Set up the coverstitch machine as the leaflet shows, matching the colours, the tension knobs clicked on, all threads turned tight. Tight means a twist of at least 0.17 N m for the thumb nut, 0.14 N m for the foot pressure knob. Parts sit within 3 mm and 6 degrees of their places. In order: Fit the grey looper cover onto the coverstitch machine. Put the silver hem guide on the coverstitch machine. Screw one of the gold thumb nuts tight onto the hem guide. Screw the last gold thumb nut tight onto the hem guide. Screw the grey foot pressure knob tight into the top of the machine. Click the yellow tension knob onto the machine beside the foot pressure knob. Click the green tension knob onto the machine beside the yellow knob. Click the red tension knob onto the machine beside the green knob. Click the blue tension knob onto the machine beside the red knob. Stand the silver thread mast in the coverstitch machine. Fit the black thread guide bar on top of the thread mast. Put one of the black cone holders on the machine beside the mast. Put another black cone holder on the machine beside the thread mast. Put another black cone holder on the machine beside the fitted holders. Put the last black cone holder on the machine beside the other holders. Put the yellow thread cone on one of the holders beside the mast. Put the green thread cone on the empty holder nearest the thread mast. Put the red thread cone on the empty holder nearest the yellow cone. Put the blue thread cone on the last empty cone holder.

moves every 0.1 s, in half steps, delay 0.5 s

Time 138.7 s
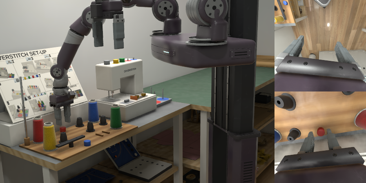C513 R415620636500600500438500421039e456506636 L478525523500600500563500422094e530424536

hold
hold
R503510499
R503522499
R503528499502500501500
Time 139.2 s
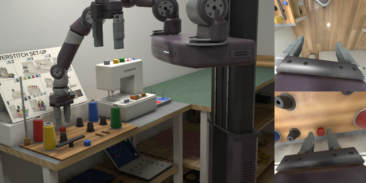C513 R415620636500600500438500421039e456506636 L478526523500600500563500422094e530424536

R500526500501500503500
R502522501
R502512501
hold
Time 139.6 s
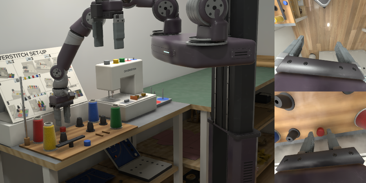C513 R415622636500600499438500421039e456509635 L478525523500600500563500422094e530424536

hold
R501498498500500500461
hold
hold
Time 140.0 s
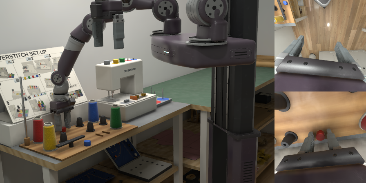C513 R415627636500600500438500421039e456514635 L478525523500600500563500422094e530424536

R502498501
hold
hold
hold
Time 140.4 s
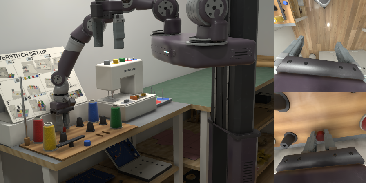C513 R414627636500600500438500421025e456514635 L478525523500600500563500422094e530424536

hold
R504498501
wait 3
R506478502
R510458506
R521438517500496500500
R534426528500492500500
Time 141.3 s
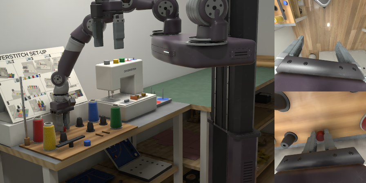C513 R415627636500600500438500421025e456514635 L478525523500600500563500422094e530424536

R548418538501488498500
R557416546501486498500
R562416550501484498500
R562418552501482498500
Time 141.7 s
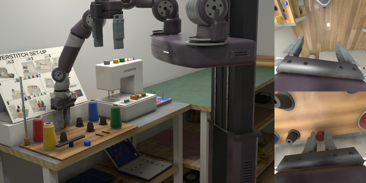C513 R416620638499600500439499421025e457505637 L477526523500600500563500422094e530424536

R562418552501482496500
R563420552500484496500
R563422552499484497500
R562420552501482498500
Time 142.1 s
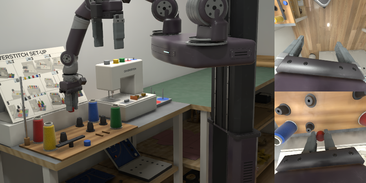C513 R429601648498600500449499414025e462485643 L478525523500600500563500422094e530424536

R563420552501482498500
R563422552501484498500
R565422555501484498500
R564424557501484496500
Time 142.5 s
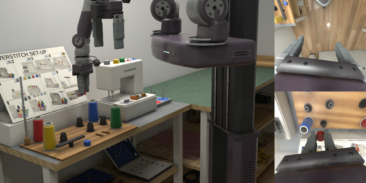C513 R439586658499600499458499409025e472467650 L478526523500600500563500422094e530424536

R565430559501482496500
R567440566501482498500e565462514
R567452575501484498500e557474520
R567462582501484498500e546482526
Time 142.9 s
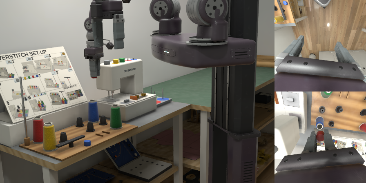C513 R452570670498600499470499405025e486452654 L478525523500600500563500422094e530424536

R562474590501482498500e534492534
R557484597503482499500e527502542
R556490601503484499500e523508547
R554496600503484499500e519514550
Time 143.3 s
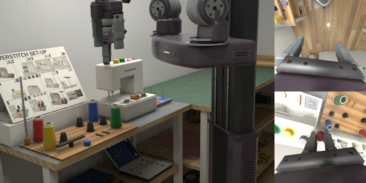C513 R468556686499600499483499401025e499444658 L478525523500600500563500422094e530424536

R550506592503486499500e514522553
R546514582501488498500e512528552
R533520560e506528541
R521524536503496499500e502526529
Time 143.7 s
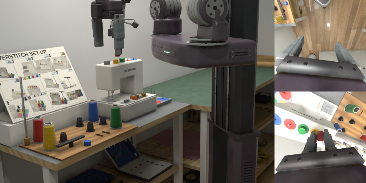C513 R478553703498600499494499400025e506444666 L478525523500600500563500422094e529424536

R509516516
hold
hold
hold
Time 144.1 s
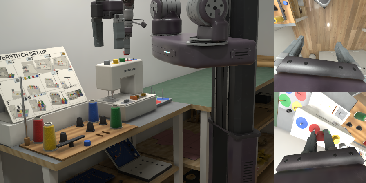C513 R487556720499600498502498400025e508449677 L478525524500600500563500422094e530424536

hold
hold
R500500500
R497502501
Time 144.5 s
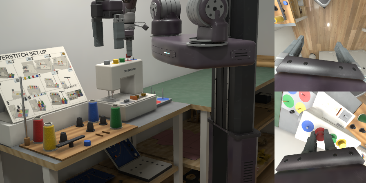C513 R488558722499600500503500400025e508451679 L478525523500600500563500422094e530425536

R496504499
R499508497
R501510498
R501510498
R503510499
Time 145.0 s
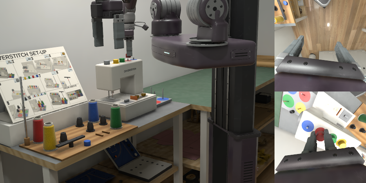C513 R487559723499600500503500400025e508451679 L478525524500600500563500422094e530425536

R503510499
R501510498
R501510498
R501512498
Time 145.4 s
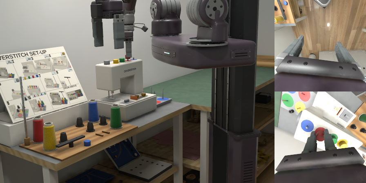C513 R487561723500600500503500400025e507453680 L478525524500600500563500422094e530425536

R501516498
R501522498
R501526498499500497500
R503530499
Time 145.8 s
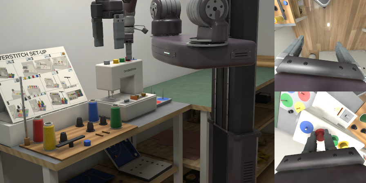C513 R487563723499600500503500400025e507454681 L478525523500600500563500422094e530425536

R499502502498500499500
R499498502
hold
hold
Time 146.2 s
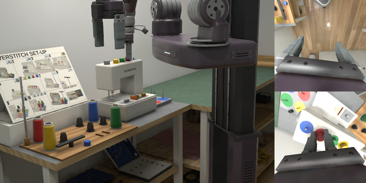C513 R487563723499600501503501400025e507454681 L478526523500600500563500422094e530425536

hold
hold
R500496500500500500510
hold
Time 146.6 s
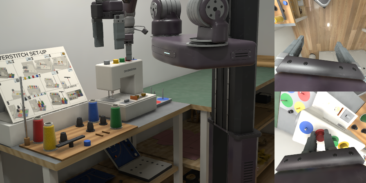C513 R487563723499600500503500400025e507454681 L478525524500600500563500422094e530425536

hold
R503498497
hold
hold
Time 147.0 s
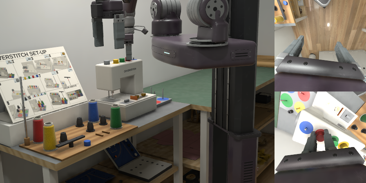C513 R487563723499600500503500400026e507454681 L478525523500600500563500422094e530425536

hold
hold
hold
hold
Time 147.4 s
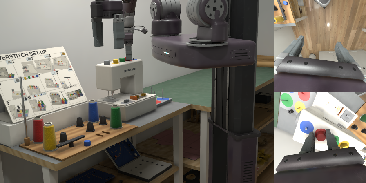C513 R487563723500600500503500400035e507454681 L478525524500600500563500422094e530425536

R501498496
hold
R501498496
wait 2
R501480496
R500464494
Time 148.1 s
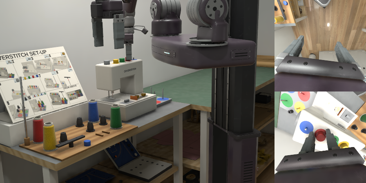C513 R487563723500600500503500400035e507454681 L478525524500600500563500422094e530425536

R499460485
R496466471500502500504
R490476449500504500500
R486486426498506499500
R483498406498508499500
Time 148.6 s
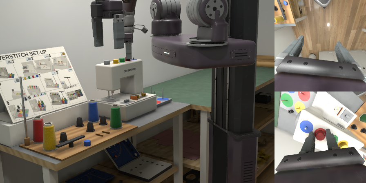C513 R486560722499600500503500400035e508452679 L478525524500600500563500422094e530425536

R481508394498510499500
R481518392498512499500
R483524395500512500500
R480532396499512502500
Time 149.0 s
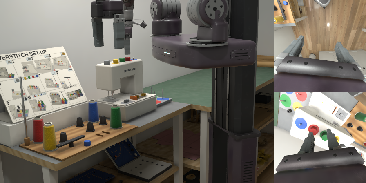C513 R484555712500600500500500400039e508446671 L478525524500600500563500422094e530425536

R479538398497510501500
R477544399497510501500
R473548402497512501500
R469550407497512501500
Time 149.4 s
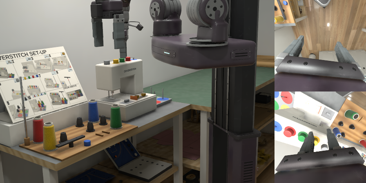C513 R480558690501600501492501400039e505443661 L478525523500600500563500422094e530425536

R469552407497512501500
R469552407497512501500
R469552407499510502500
R469552409499510502500
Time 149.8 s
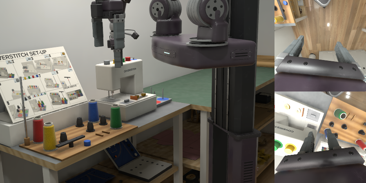C513 R475567670501600501484501401039e498446654 L478525523500600500563500422094e530425536

R469554409497512501500
R469554409497512501500
R469554409499512502500
R469552409499510502500
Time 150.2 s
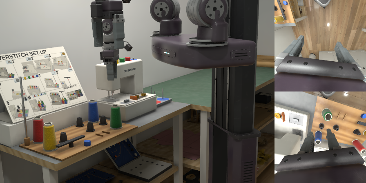C513 R467580648501600501475501403039e486454645 L478525523500600500563500422094e530425536

R469552409497510503500
R469554409497512503500
R469554409497512501500
R466556410499512502500
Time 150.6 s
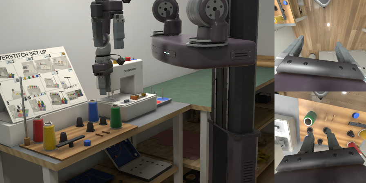C513 R461590632501600501468501405039e476465632 L478525523500600500563500422094e530425536

R469556413499510502500
R473560419497510501500
R476560429497508501500
R483554450
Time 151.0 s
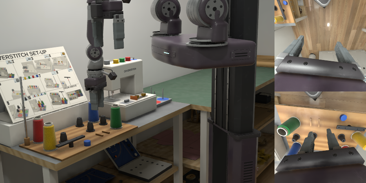C513 R454601613501600500460501408039e470477617 L478525523500600500563500422094e530425536

R491540473
R497522490
hold
hold
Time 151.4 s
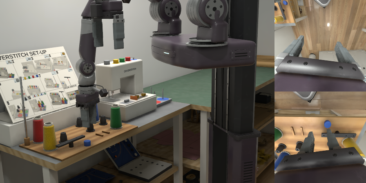C513 R448614596501600501453501412039e468491605 L478526523500600500563500422094e530425536

hold
R502500501500502500500
hold
R502506501
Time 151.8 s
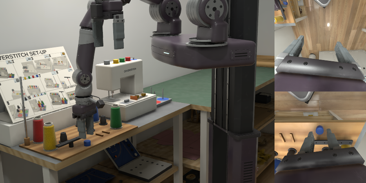C513 R446620592500600500453500412039e467497603 L478526523500600500563500422094e530425536

R504516501
R503524503499500502500
R501528503
R501526503
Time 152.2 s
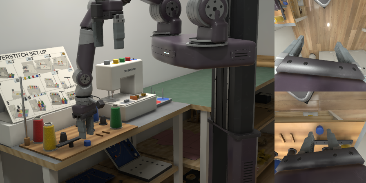C513 R446620592500600500452500412039e467497603 L478526523500600500563500422094e530425536

R502516501
R502508501
hold
R502498501
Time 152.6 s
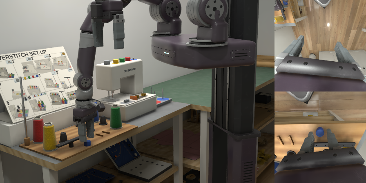C513 R447625592500600500452500412039e467501603 L478526523500600500563500422094e530425536

R502498501500500500461
R502498501
hold
hold
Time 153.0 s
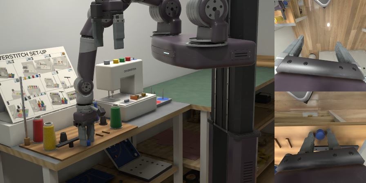C513 R447627593500600500452500412039e467504603 L478526523500600500563500422094e530425536

hold
hold
hold
hold
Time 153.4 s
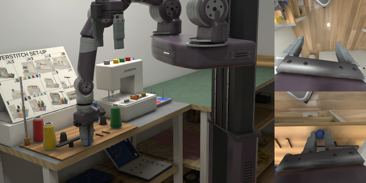C513 R447627593500600500452500412026e467504603 L478526523500600500563500422094e530425536

R501498503
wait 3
R505480504
R511462511
R520446525500498500500
R530440544500494500500
R535438565500490500500
R537438581501486498500
R538440590503486499500
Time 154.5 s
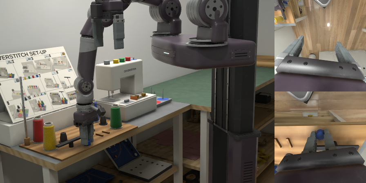C513 R447625593499600499452499412026e467500604 L478526523500600500563500422094e530425536

R537444593503486499500e523440569
R539446594501484498500e535448576
R538444592501484498500e537448576 Le498500499
R538444592501486498500e538448573
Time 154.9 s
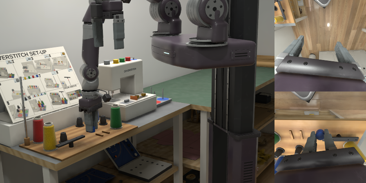C513 R453612604499600499457499410026e469485612 L478526523500600500563500422094e530425536

R539446594501486498500
R537446593501486498500
R537446593501486498500
R539446594502484501500
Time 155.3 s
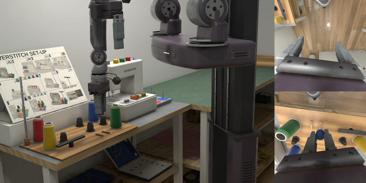C513 R460600623499600499467499406026e475473627 L478525523500600500563500422094e530424536

R539448592503484499500
R539446594503486499500
R539444594501486498500
R539444594501486498500
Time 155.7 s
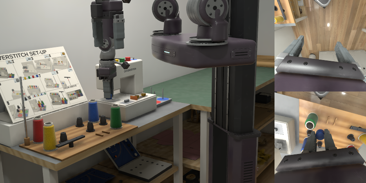C513 R468587645499600499478499402026e484462642 L478526523500600500563500422094e530424536

R536446595503486499500
R535446597503484497500
R535448597503484497500
R533452598501486498500
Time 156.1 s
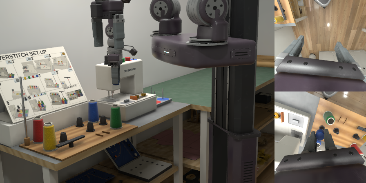C513 R475577662498600499488499401026e496452654 L478525523500600500563500422094e530424536

R530456600501486498500
R528460605503486499500
R525464608503486499500
R520472609501486498500
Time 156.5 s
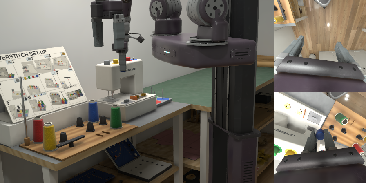C513 R483566682499600499499499400026e506446660 L478525523500600500563500422094e530424536

R520478610503486499500
R518492603503488499500
R515506589503490499500
R510520564
